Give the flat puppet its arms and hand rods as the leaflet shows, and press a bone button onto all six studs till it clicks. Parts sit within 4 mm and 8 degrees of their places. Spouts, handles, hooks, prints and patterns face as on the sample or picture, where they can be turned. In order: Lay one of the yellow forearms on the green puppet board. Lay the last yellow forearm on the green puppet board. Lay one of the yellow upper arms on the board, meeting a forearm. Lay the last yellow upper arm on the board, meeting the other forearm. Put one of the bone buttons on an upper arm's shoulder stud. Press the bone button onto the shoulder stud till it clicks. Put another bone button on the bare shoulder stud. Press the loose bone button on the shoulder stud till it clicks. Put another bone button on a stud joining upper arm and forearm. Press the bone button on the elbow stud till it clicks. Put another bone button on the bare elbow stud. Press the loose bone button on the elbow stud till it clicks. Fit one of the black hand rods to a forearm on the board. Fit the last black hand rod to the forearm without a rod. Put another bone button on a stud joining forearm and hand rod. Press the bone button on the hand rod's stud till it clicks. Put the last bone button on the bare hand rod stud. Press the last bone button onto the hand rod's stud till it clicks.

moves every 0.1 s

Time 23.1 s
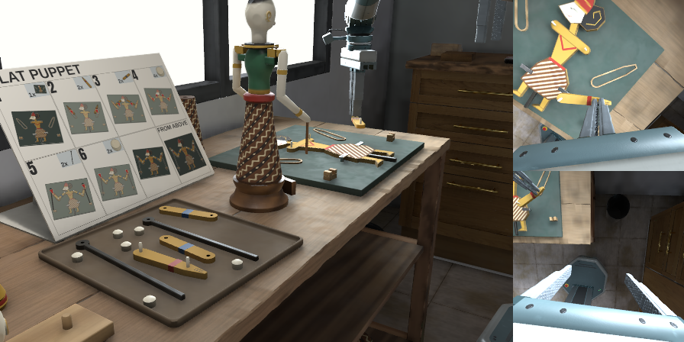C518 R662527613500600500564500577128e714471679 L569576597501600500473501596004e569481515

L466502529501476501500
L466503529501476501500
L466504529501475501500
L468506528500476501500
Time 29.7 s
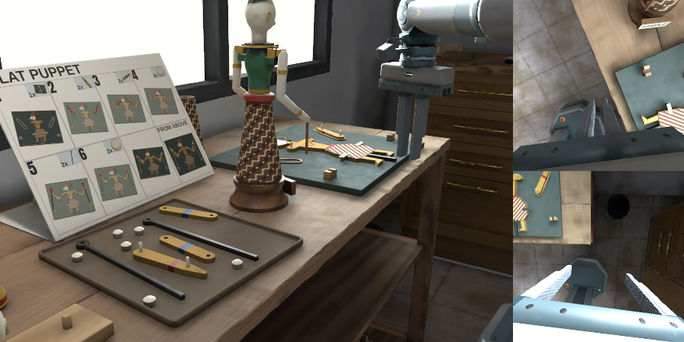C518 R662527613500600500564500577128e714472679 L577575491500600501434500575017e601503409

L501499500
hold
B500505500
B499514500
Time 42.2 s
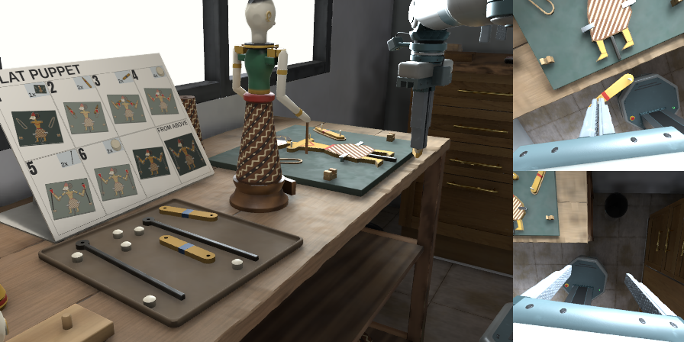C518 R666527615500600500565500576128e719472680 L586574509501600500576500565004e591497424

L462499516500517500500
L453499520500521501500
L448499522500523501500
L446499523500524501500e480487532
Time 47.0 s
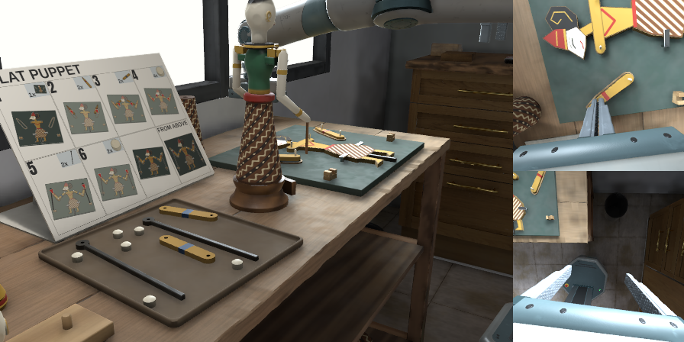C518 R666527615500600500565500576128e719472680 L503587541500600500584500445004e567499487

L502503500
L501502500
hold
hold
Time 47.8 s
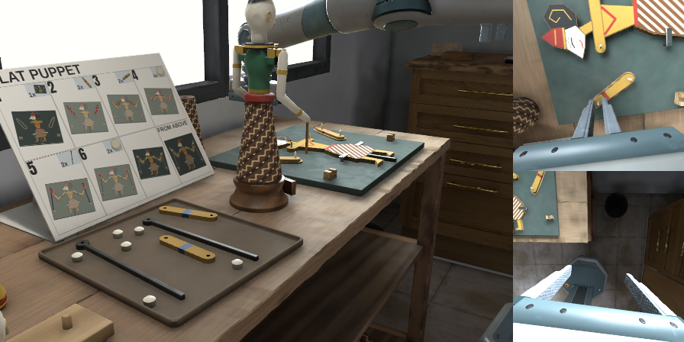C518 R666527615500600500565500576128e719472680 L503589541500600500584500445031e567500488

L502499500
hold
L501496500
L501491500
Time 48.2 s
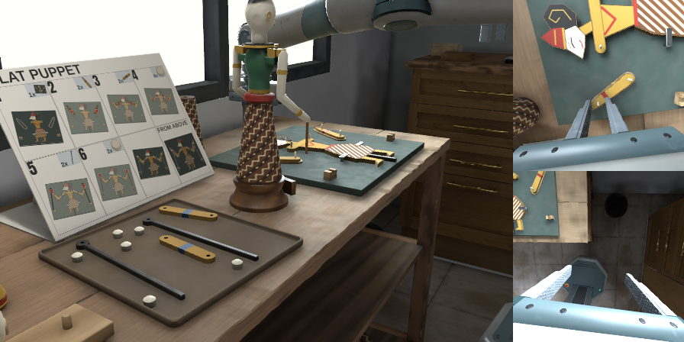C518 R666527615500600500565500576128e719472680 L503589541500600500584500445033e567500488

L502483499
L509471495500497500500
L518462490500492500500e502477477
L531464480500487500500e506475458
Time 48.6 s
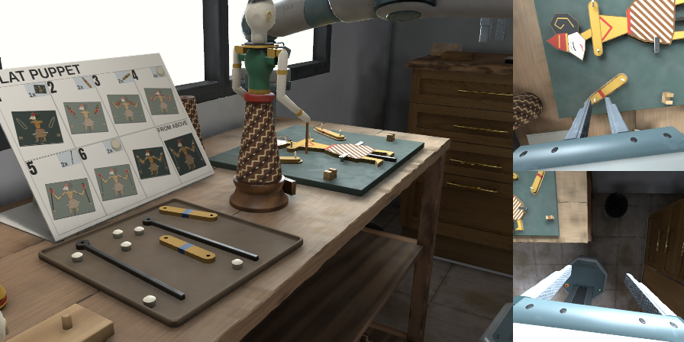C518 R666527615500600500565500576128e719472680 L506580539500600500586500450033e567496483

L543473473500484500500e509479447
L552485467500482500500e512487441
L556492466500482499500
L558497465500481499500
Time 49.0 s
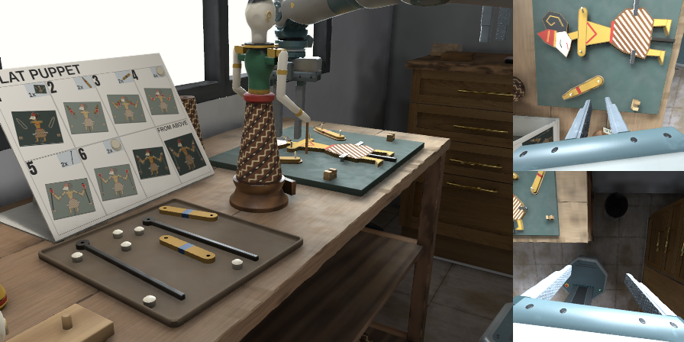C518 R666527615500600500565500576128e719472680 L523574529499600500595501468033e571489463

L558498465500481499500
L558499464500481499500
L558499464500481499500e522506451
L558499464500481499500
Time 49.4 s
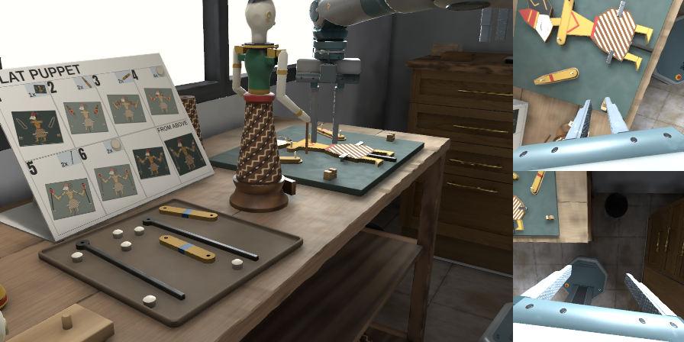C518 R666527615500600500565500576128e719472680 L542574517499600500599501490033e578491444

L558500465500481499500
L558500465500481499500
L557499464500481499500
L557499464500481499500
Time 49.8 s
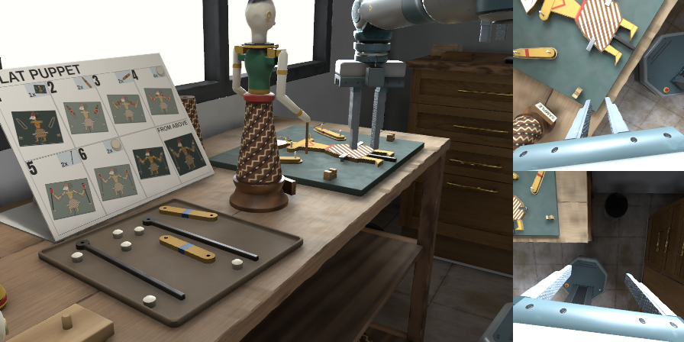C518 R666527615500600500565500576128e719472680 L560574505499600500599501512033e588496427

L556499465500482499500
L552500468500485499500
L543499473500488499500
L529499482
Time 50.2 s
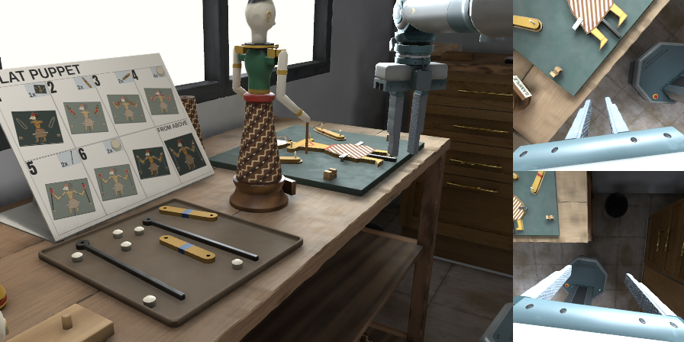C518 R666527615500600500565500576128e719472680 L577574495499600501596501529033e600502414

hold
hold
hold
hold
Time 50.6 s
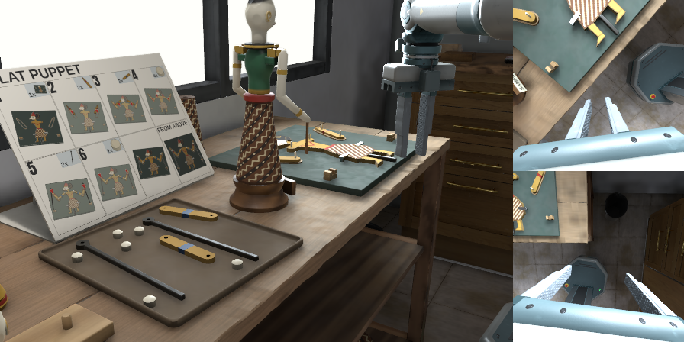C518 R666527615500600500565500576128e719472680 L579574494500600500595500530033e603503412

hold
B500503500
B500509500
B499518500
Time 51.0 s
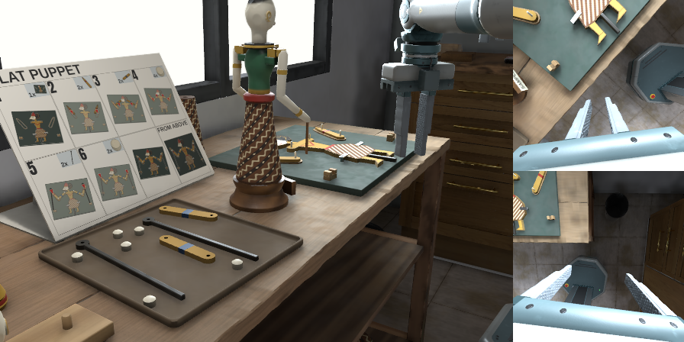C518 R665527614500600500565500576128e717472679 L578574492500600500595500530033e601503411

B499528500
B499538501
B499546501
B498552501
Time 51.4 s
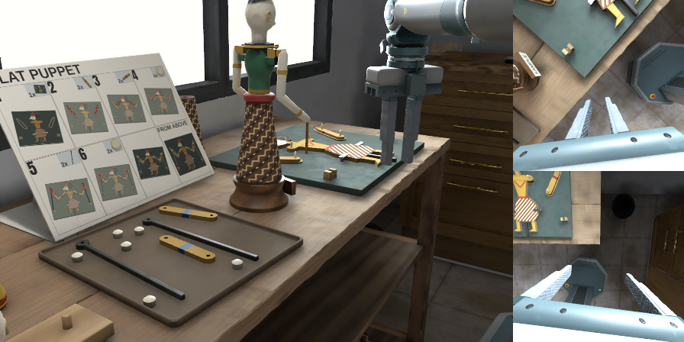C518 R655527602500600500565500576128e707472667 L568574480500600500595500530033e592503398

B498558500
B498562501
B498565501
B498567501
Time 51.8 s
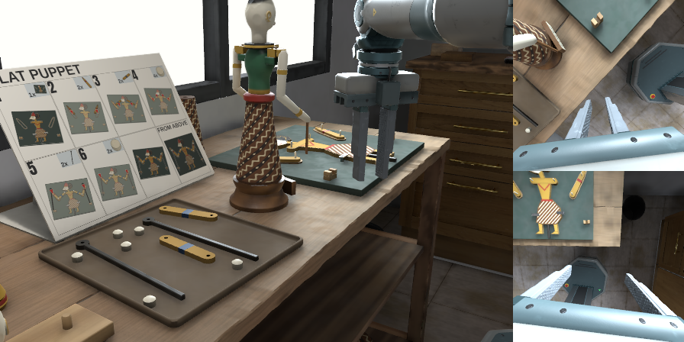C518 R636527577500600500565500576128e690472646 L549574456500600500595500530033e575503377

B498567501
B498566501
B498563501
B498559501
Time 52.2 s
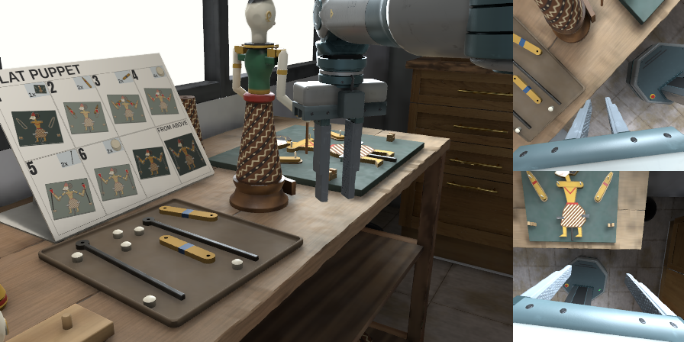C518 R619527557500600500565500576128e671472623 L533574435500600500595500531033e557503354

B499553501
B499547500
B499539500
B499530500
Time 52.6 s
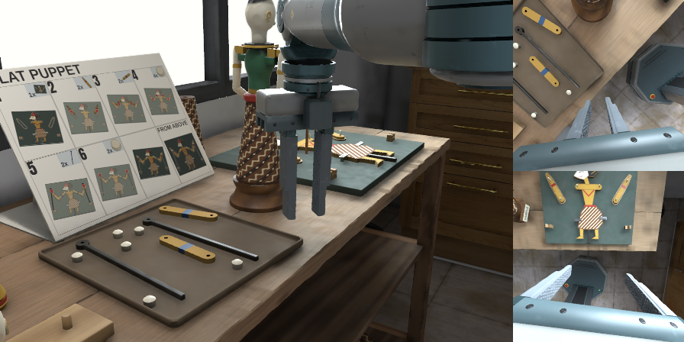C518 R605527540500600500565500576128e658472607 L518575417500600500595500531033e544503337

B499521501
B499512501
hold
hold
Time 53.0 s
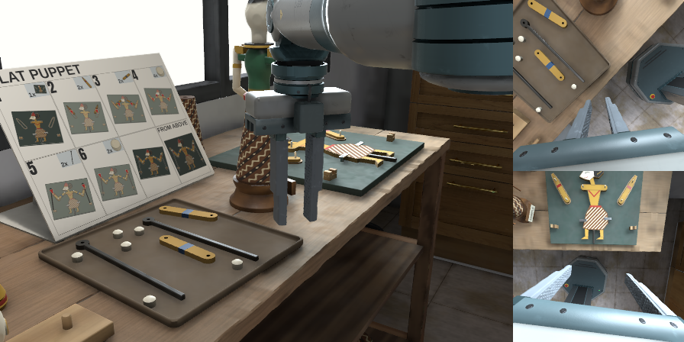C518 R602527536500600500565500576128e654472602 L516574414500600500595500531033e540503332

hold
hold
hold
hold
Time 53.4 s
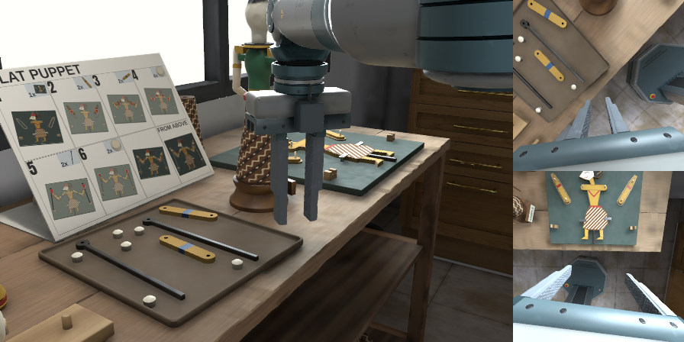C518 R602527536500600500565500576128e654472602 L516574414500600500595500531033e541503332

hold
hold
L493497510500496500500
L484495519500491500500
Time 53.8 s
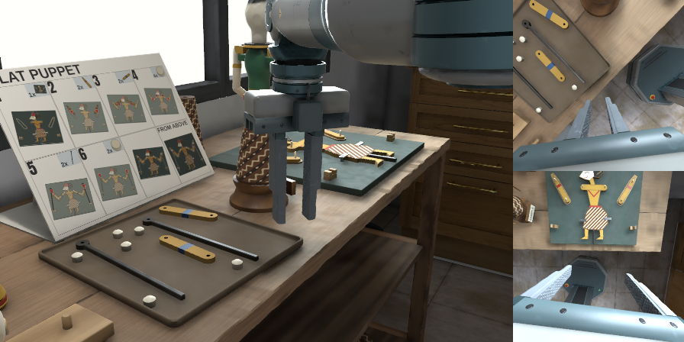C518 R602527536500600500565500576128e654472602 L515574415500600500594500533033e540502333

L473492532500486500500
L466491540500482500500
L462490546500480500500
L460491548500479501500
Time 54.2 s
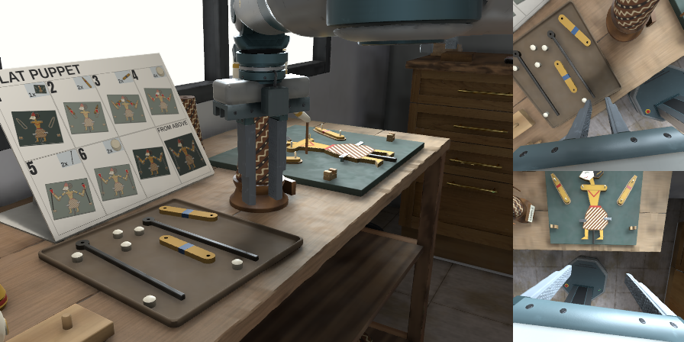C518 R602527536500600500565500576128e654472602 L503572428501600500586499552033e528497345

L459492549500478501500e464480554
L459494549500478501500
L458495549501478501500
L459498549501479501500
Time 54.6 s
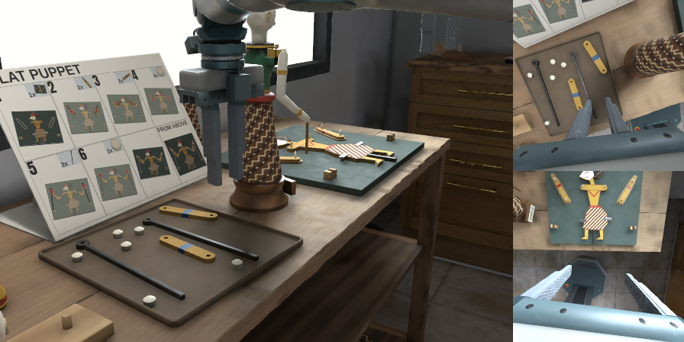C518 R602527536500600500565500576128e654472602 L489570445501600500570500572033e517491363

L459503549501479501500
L460510548500479501500
L464519543500478501500e481502556
L469527537500479501500e485506550
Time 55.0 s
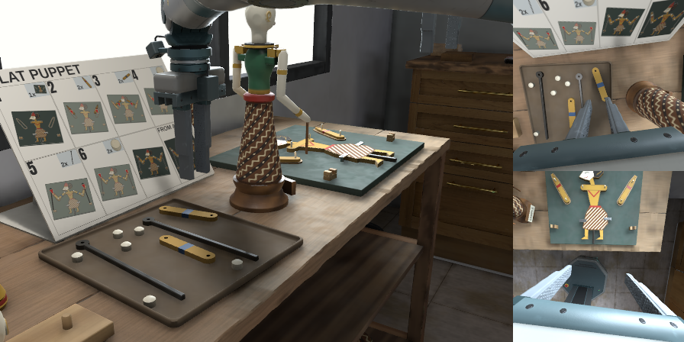C518 R602527536500600500565500576128e654472602 L475574460501600499549500587033e509490382

L479530525501482501500
L488528514501487501500
L496522505501492501500
L499515501
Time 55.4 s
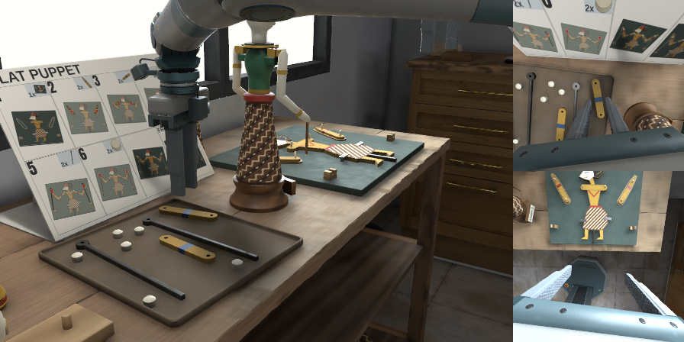C518 R602527536500600500565500576128e654472602 L470584465501600500536500593033e506493391

L501509500500499501500
L501505500
hold
L501500500
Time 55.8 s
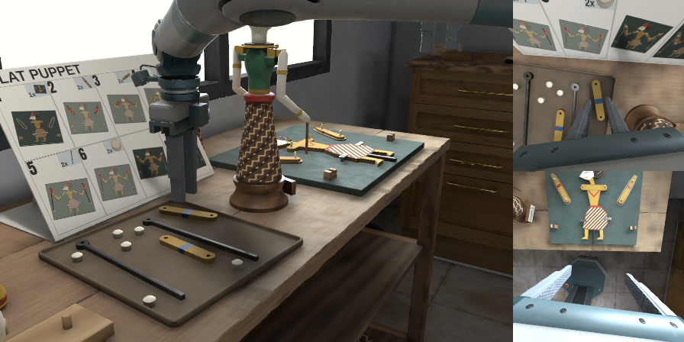C518 R602527536500600500565500576128e654472602 L470586465500600500536500593033e506495391

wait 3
L501499500
hold
hold
L501504500
L501510500
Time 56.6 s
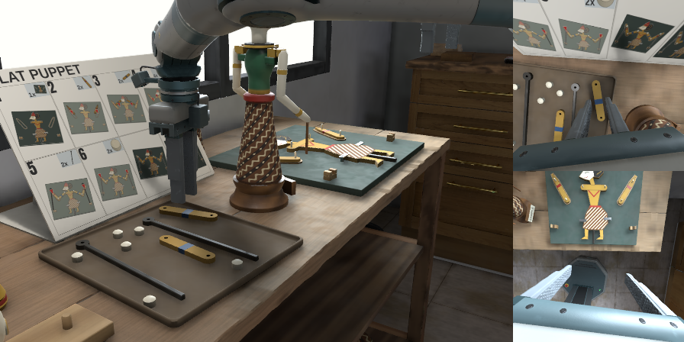C518 R602527536500600500565500576128e654472602 L470586465500600500536500593033e506495391

L501516499
L501518500
L502516500
L502511500
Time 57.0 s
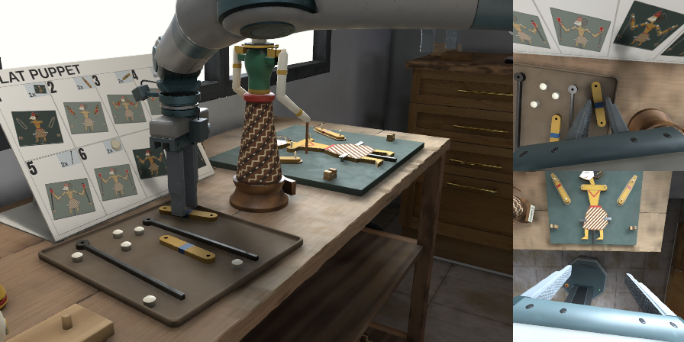C518 R602527536500600500565500576128e654472602 L470592465500600500536500593033e506498392

hold
L501502500
L501500500
L501499500500500500467
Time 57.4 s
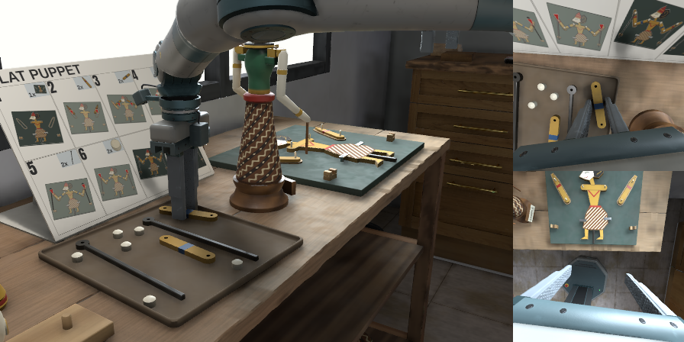C518 R602527536500600500565500576128e654472602 L470594465500600500536500593033e506499392

hold
hold
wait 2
L501499500
hold
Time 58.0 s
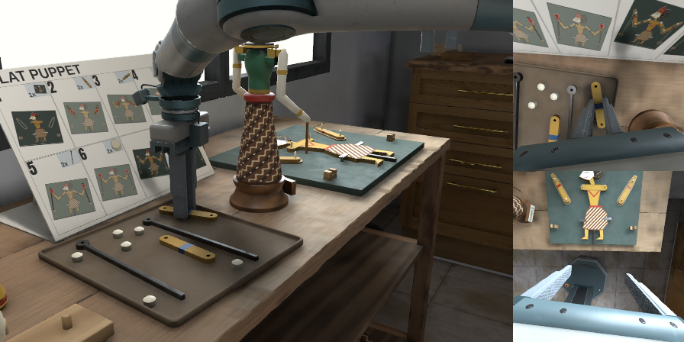C518 R602527536500600500565500576128e654472602 L470594465500600500536500593020e506499392

hold
L501498500
L501491500
L502481499e500489501
L504466494
L508456486
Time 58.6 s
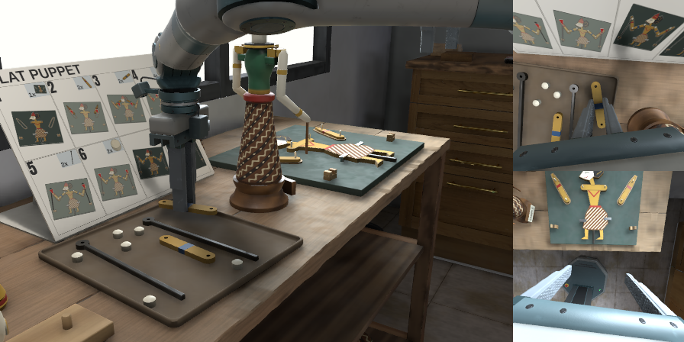C518 R602527536500600500565500576128e654472602 L470589465500600500536500593020e506496391

L517455473
L526461461
L537474454
L545485454
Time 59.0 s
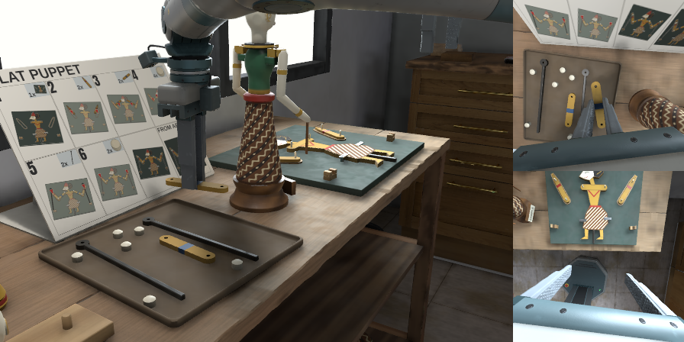C518 R602527536500600500565500576128e654472602 L476577456499600500536500593020e511491376

L553493458e521504451
L559497463e522505454
L563499468e521504461
L565500471
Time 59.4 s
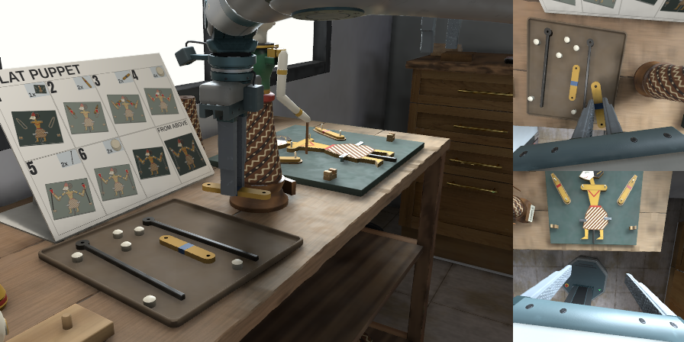C518 R602527536500600500565500576128e654472602 L496574441499600500536500593020e519493359

L565499473
L565500474
L559499477
L551500480
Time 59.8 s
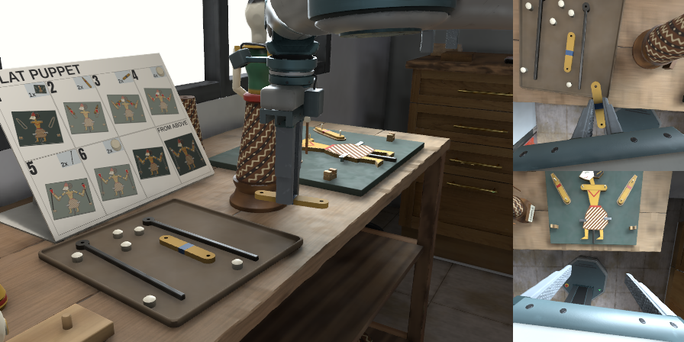C518 R602527536500600500565500576128e654472602 L517574432499600500536500593020e526496348

L534500487
hold
hold
hold
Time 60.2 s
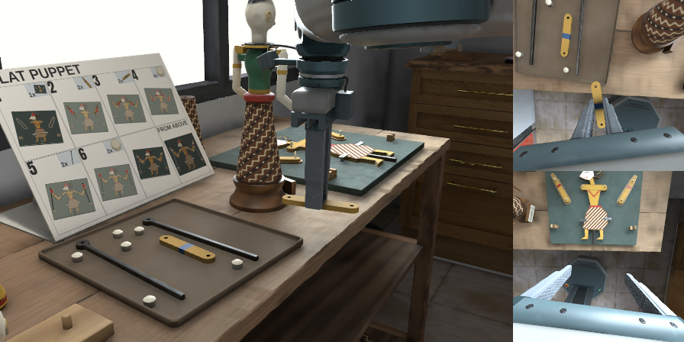C518 R602527536500600500565500576128e654472602 L525575429500600500536500593020e529498344

hold
hold
L502498500 B500498500
B500491500
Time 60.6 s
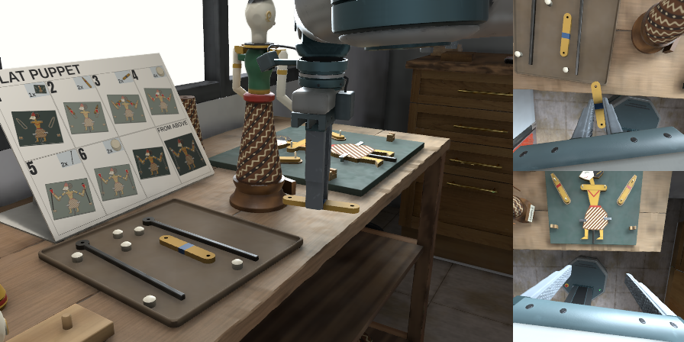C518 R602527536500600500565500576128e654472602 L525575429500600500536500593020e529498345

B501481500
B501470500
B501461500
L502498502 B501453500
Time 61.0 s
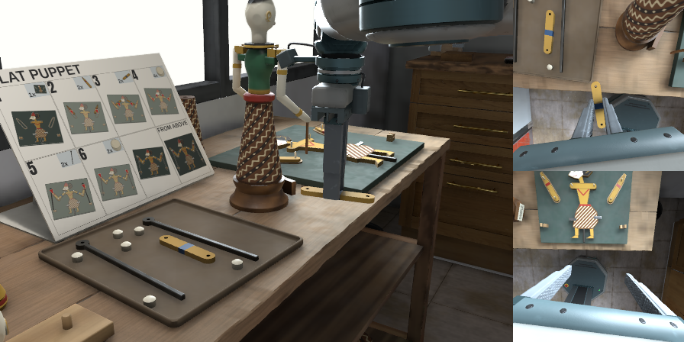C518 R611527548500600500565500576128e662472612 L534574440500600500536500593020e536498354

B501447500
B502442500
B502437500
B502434500
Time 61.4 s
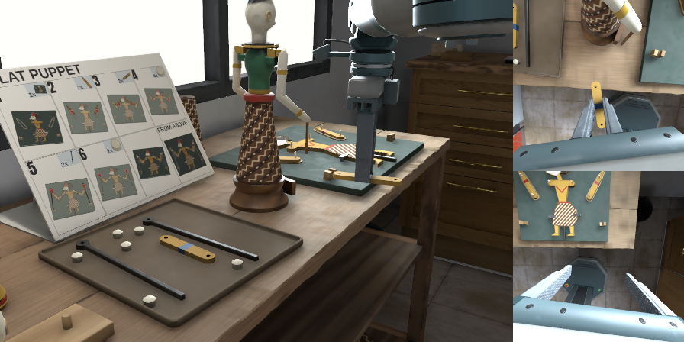C518 R626527565500600500565500576128e678472632 L548575458500600500536500593020e552498374

B502433500
B502433499
B502435499
B501439500
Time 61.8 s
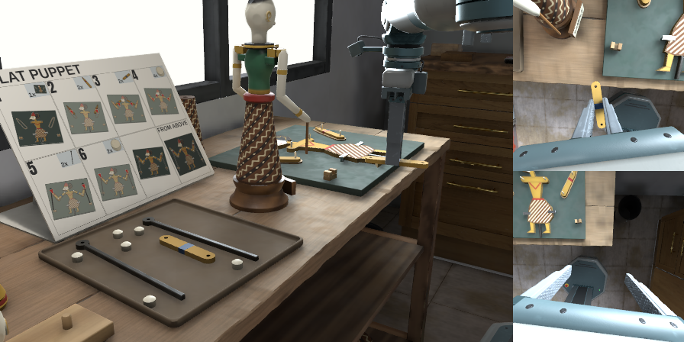C518 R646527592500600500565500576128e696472655 L569574484500600500536500593020e570498397

B501443500
B501449500
B502457500
B501465500
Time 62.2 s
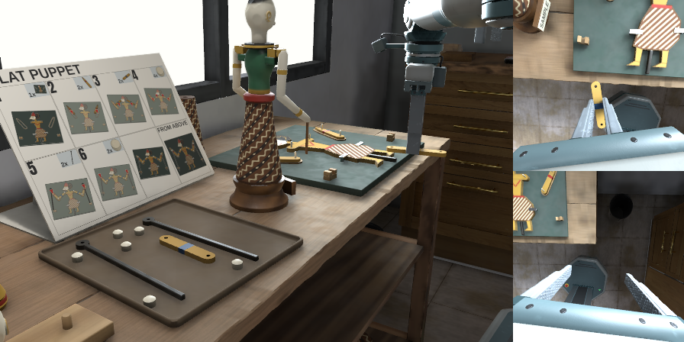C518 R659527607500600500565500576128e710472672 L582574499500600500536500593020e585498415

B501474500
B500484500
hold
hold
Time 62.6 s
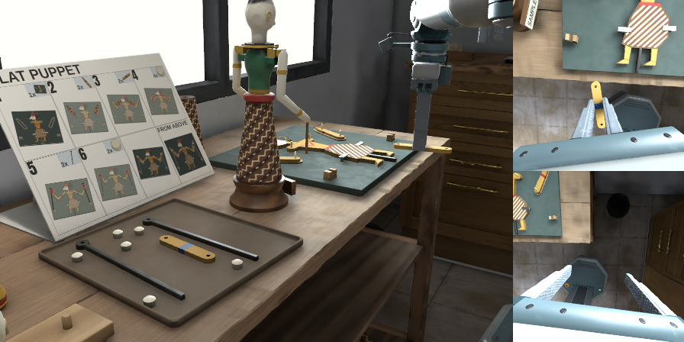C518 R664527613500600500565500576128e715472678 L586574505500600500536500593020e590498421

hold
hold
hold
hold
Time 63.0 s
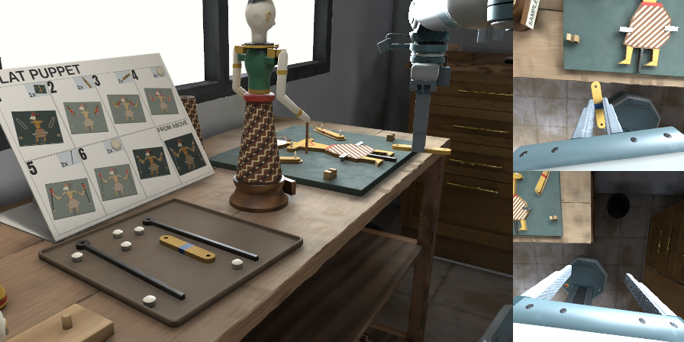C518 R663527612500600500565500576128e715472678 L586574505500600500536500593020e590498420

hold
hold
hold
L496499512500497500500
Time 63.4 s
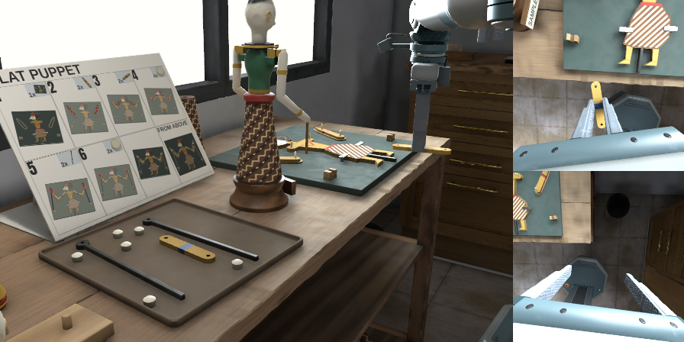C518 R663527612500600500565500576128e715472678 L586575505500600500536500593020e590498421

L490499526500493500500
L482499543500489500500
L477499553500487500500
L475499560500485501500
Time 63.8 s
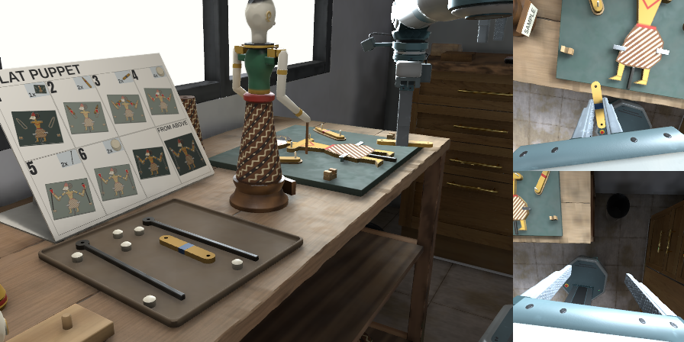C518 R663527612500600500565500576128e715472678 L579575519501600499524500597020e581495433

L474499562500485501500e468486565
L474499563501484501500e473486565
L474499563501484501500
L473500563501484501500
